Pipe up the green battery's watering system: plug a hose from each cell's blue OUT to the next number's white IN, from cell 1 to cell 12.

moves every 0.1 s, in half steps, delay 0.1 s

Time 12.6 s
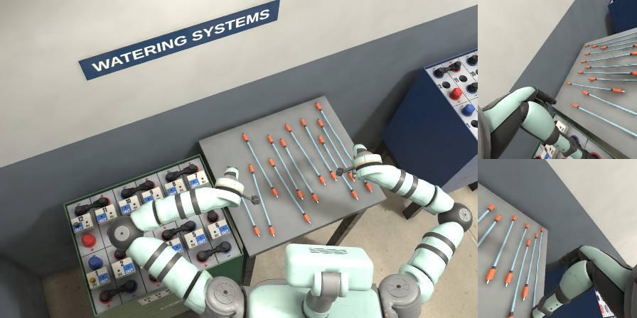C564 R601842416507600503512496599059t513490603i513586605m505537563e660814357 L501832389501600499498499400058t513510604i513414605m505463563e430797339

Rt500512501i500490500 L507560493494530497500t500488501i500510500
L509558493494532497500i500506499
R500498498502500498500t500506499i500494499 L509552493496530496500t500494499i500506499
Rt500503498i500490499 L509536493496526496500t500497498i500510499
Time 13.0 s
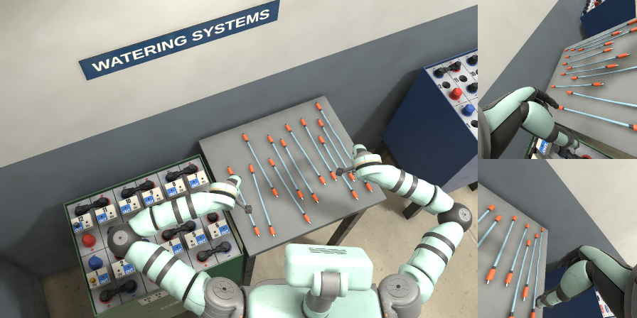C564 R601842416507600503512496599039t513504606i513574606m505537563e660814357 L503845388502600494475495403039t513496606i513427606m505463563e428806337

R500498496500500500500t500507499i500489500 L508520495496520496500t500493499i500511500
Rt500510500i500488500 L504508498498512498500t500490500i500512500
Rt500511500i500488500 Lt500489500i500512500
Rt500511500i500490500 Lt500489500i500508500
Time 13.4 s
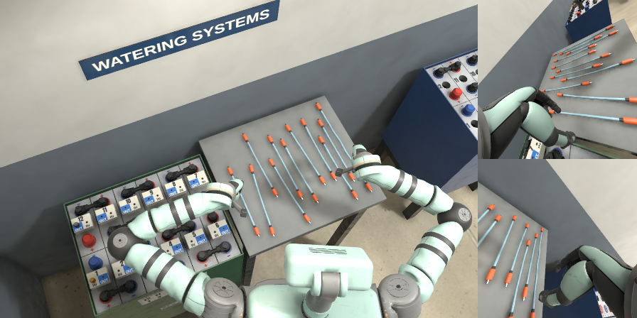C564 R601842416508600503512496599024t513512605i513560606m505537563e660814357 L504850387503600491463493407024t513488605i513440606m505463563e427810336

Rt500510500i500495500 Lt500490500i500506500
Rt500510500i500497500 Lt500490500i500504500
Rt501509498i502488497m500500499 Lt500491498i501512497m500500499
Rt500501500i500499500 L500494496t500499500i500501500
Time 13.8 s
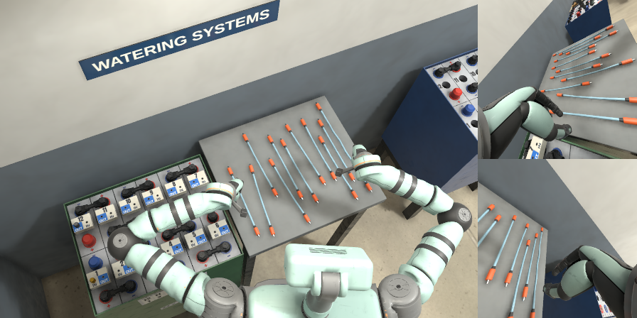C564 R601842416508600503512496599009t513524605i513553605m506537563e660814357 L504850387503600492463493407008t513476605i513448605m505463563e427810336

Rt500502499i500498499 Lt500498499i500502499
Rt501516494i502487494m500500498 L502496496t501484494i502513494m500500498
Rt499500501i499503501m500500501 Lt500500501i500497501m500500501
Rt500504499i500498499m499500500 Lt500497499i500502499m499500500
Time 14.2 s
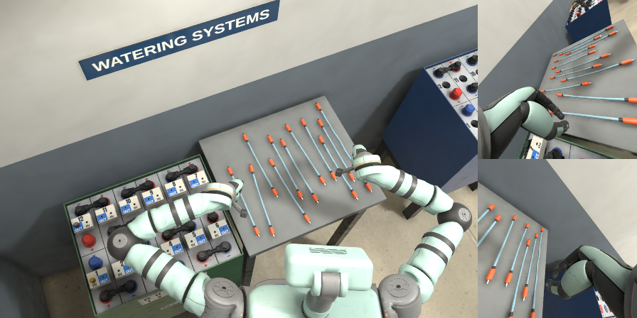C564 R601842416508600503512496599000t514532602i515542602m506537561e660814357 L504849387503600492463493407000t513468602i514458602m506463561e427810336

Rt499494503i498509503m500500501 Lt499506502i498491503m500500501
B500498502
L500496498 B498491510
Rt500499500i500502500 Li500498500 B496482521
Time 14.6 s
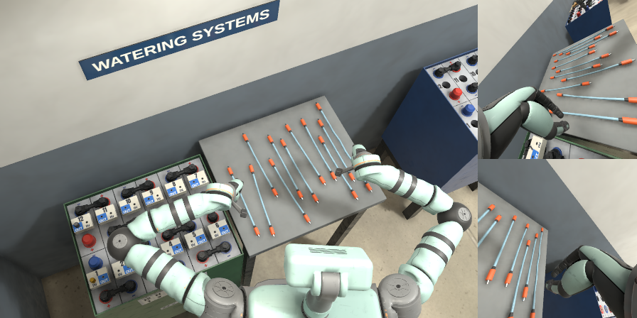C564 R600842416508600503512496599004t513527605i513551605m505537562e660814358 L504850386503600492463493407003t513472604i513449605m505463562e427810336

B495472531
B494463541
B493455550
B492448557
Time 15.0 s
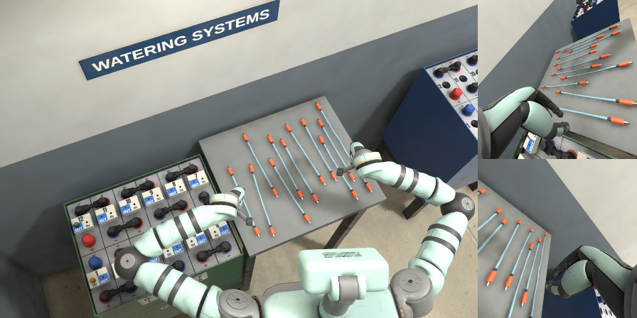C564 R599842418508600504501496600004t513527605i513551605m506537562e665814365 L506849379504600492474493404005t512473604i513449605m506463562e434810323

B492442563
B491438569
B491435572
R502498500 B491433573
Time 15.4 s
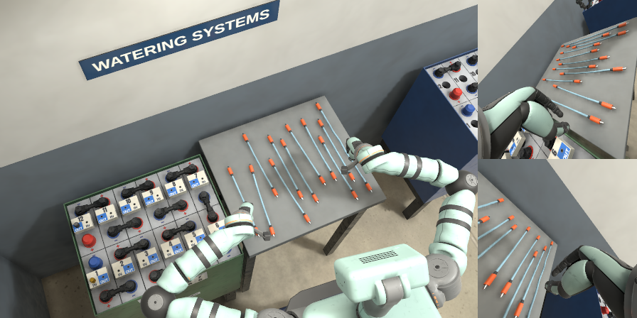C564 R597842423507600506481496598005t513527605i513551605m506537562e671814383 L514849366506600493493493400005t512473604i513449605m506463562e454810297

B491434573
B491435572
B492438569
B492443563
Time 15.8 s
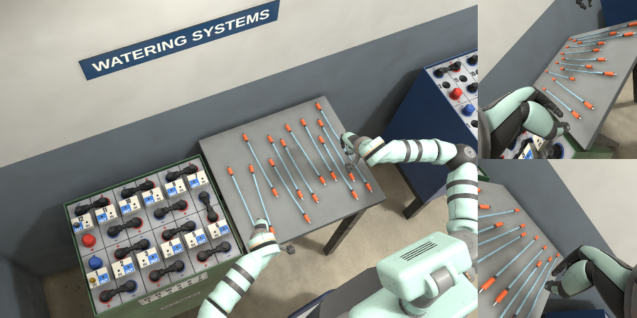C564 R594842428505600507460496591005t513527605i513551605m506537562e674814406 L526849353507600494516493401005t512473604i513449605m506463562e482810273

B492449557
B493455550
B494463541
B496472530
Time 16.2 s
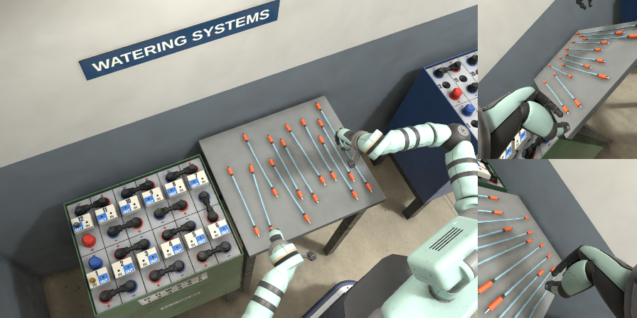C564 R591842431504600507445496583005t513527605i513551605m506537562e673814423 L536849346508600495532493406005t512473604i513449605m506463562e508810258

B497482520
B498491510
hold
hold
